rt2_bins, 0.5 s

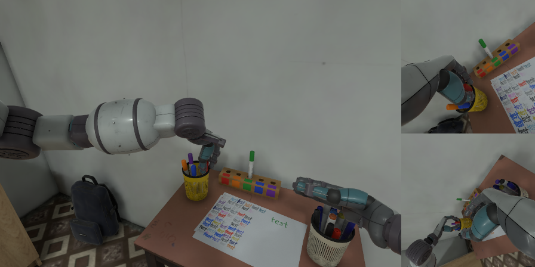R 640 -245 248, -11 99 1, 81 10 -58, 40, tips 21 28 153, 33 88 155, 9 88 154. L 686 77 146, -3 14 -99, -98 -21 0, 20, tips 21 -37 153, 34 -78 155, 9 -79 155. Base. Camera 182 -328 595, 68 58 -45, 64 -77 -2

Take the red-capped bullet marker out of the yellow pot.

0 128 128 128 128 128 128 169 128 128 128 128 128 128 128 128 128 128 128 128 128 128 128 248 128 123 128 128 136 128 128 134 128 128 128 128
